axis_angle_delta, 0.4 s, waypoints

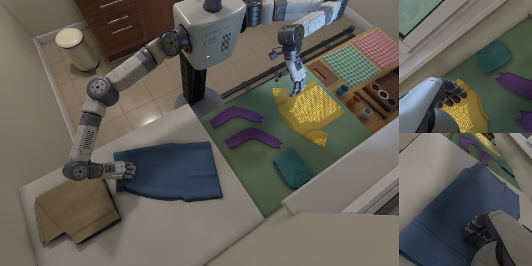R 392 -654 18, 1 3 -100, 28 96 3, 56, tips 15 11 124, 21 83 126, 4 83 125, -12 82 122, -28 83 109. L 454 165 212, 0 0 -100, -99 -14 0, 83, tips 15 2 125, 21 -96 125, 4 -96 125, -13 -96 122, -28 -97 106. Base. Camera 699 -446 914, -31 20 -93, 49 87 3

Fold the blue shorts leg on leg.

right position: 0.0 0.0 -0.3; rotation: 0.97 0.26 0.02 0.2; gripper: 2.1; thumb: 0.2 2.4 -0.4; index: 0.0 -1.4 -0.1; middle: 0.0 -0.9 -0.1; ring: 0.0 -0.9 0.0; little: 0.0 -0.8 0.0
left position: 0.1 0.0 0.1; gripper: 8.3; thumb: 0.1 0.0 0.0; index: 0.0 0.0 0.0; middle: 0.0 0.0 0.0; ring: 0.0 0.0 0.0; little: 0.0 0.0 0.0
base: 0.0 0.0 0.0
